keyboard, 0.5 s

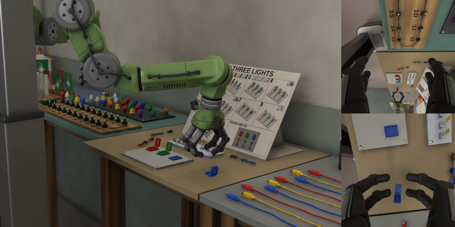R 96 434 1431, -11 98 18, 85 0 52, 30, tips 18 -23 131, 18 23 131, -18 23 130, -18 -23 131. L -263 289 1929, 21 93 -31, 82 1 57, 126, tips 18 74 147, 18 -74 147, -18 -74 147, -18 74 147. Base. Camera 489, 0 21 98, 100 0 0

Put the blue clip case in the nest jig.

R> d9 f12 s10 e5 x1
